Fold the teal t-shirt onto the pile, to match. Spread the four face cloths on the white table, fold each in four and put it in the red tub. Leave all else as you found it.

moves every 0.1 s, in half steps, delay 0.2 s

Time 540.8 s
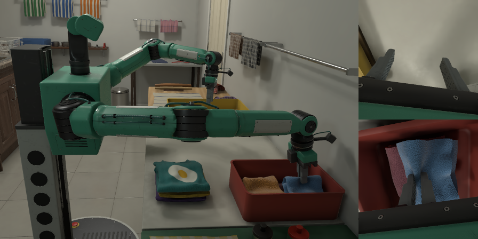C520 R611637471519598502511500401010e510576446 L541614614497599486477486404079e464555672

R497486495
R497492497
hold
hold
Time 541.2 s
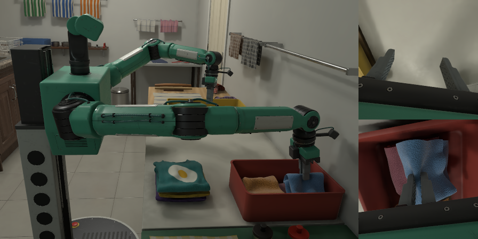C520 R611634470519598502511500401010e509575445 L541614614497599486477486404079e464555672

R498498501
R496500507
R495502513
R496504517
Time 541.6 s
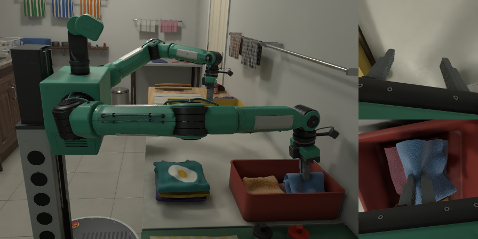C520 R611634470519598502511500401010e509575446 L541614614497599486477486404079e464555672

R496504517
R495502511
hold
R496498499
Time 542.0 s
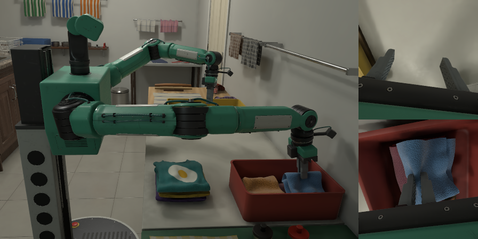C520 R610635473519598502511500401010e510575447 L541614614497599486477486404079e464555672

hold
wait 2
R496498507502502499540e505498512
R497496514502502499540
R497492514500500500540
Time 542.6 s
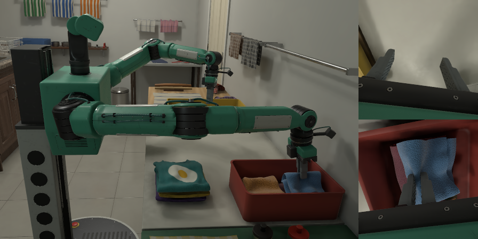C520 R610635473519598502511500401011e510575446 L541614614497599486477486404079e464555672

R496488509500500500523
R495478503
R492466498
R487454493
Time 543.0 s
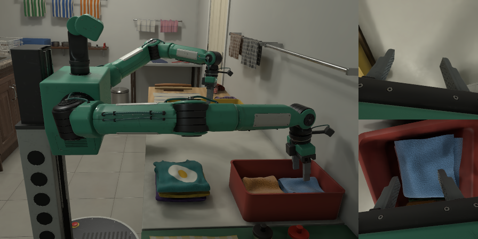C520 R610633476519598503510501401066e510573447 L541614614497599486477486404079e464555672

R486448490
R489464493
hold
hold
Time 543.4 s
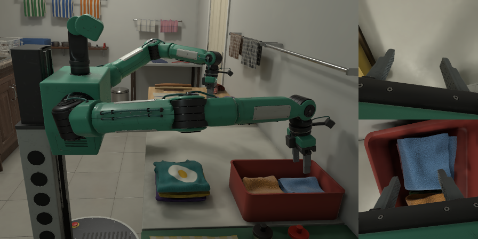C520 R608624475520598503510501401066e508569445 L541613614497599486477486404079e464555672

hold
R488482497500500502534
R481464493
R474448489498498501500
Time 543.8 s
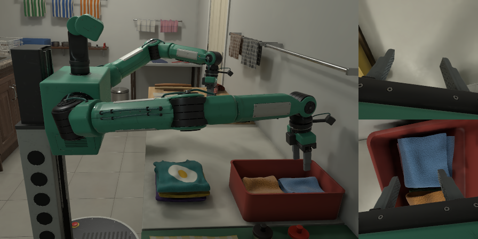C520 R608624475519598503510501401066e508568445 L541614614497599486477486404079e464555672

R464442487
R454442484500500502500
R449446483499500504500
R445448482
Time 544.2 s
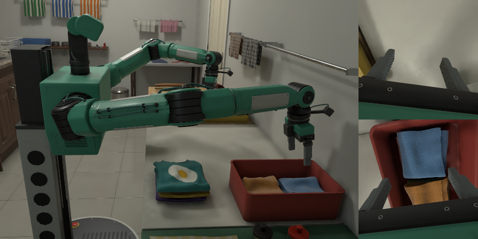C520 R602613472518598502511500401100e503561438 L541614614497599486477486404079e464555672

R440452483
R435454481501500502500
R431456480
R426460481500500502500e458476454
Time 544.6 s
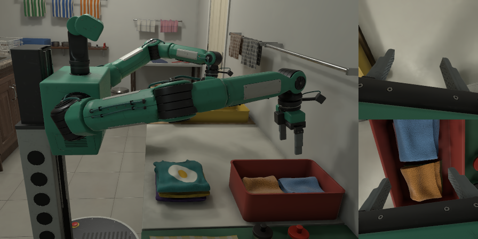C520 R590603469517599501511499401100e495556427 L541614614497599486477486404079e464555672

R422462482
R418466481500500502500
R417472479501500504500
R417480479
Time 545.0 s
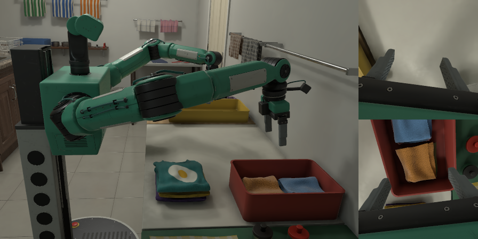C520 R575595465516599501511499401100e485551415 L541614614497599486477486404079e464555672

R420486482
R431490487500500502500
R449494491e472498479
R472496495e487496493
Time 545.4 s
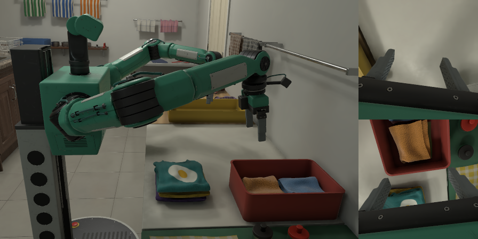C520 R558591460515599502511500401100e475553405 L541613614497599486477486404079e464555672

hold
hold
hold
hold
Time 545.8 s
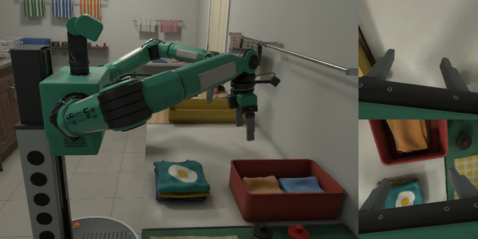C520 R553591459514599501511500401100e472552404 L541614614497599486477486404079e464556672

hold
hold
hold
hold
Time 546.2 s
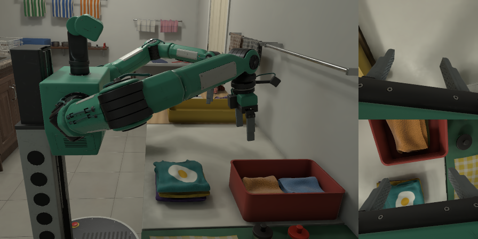C520 R553591459514599501511500401100e472552404 L541613614497599486477486404079e464556672

hold
hold
hold
hold
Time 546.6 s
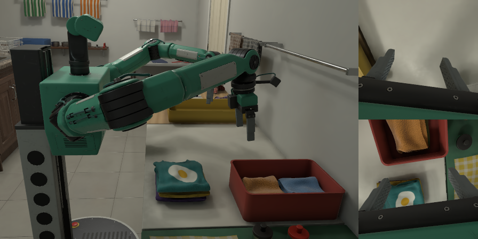C520 R553591459514599501511500401100e472552404 L541614614497599486477486404079e464556672

done
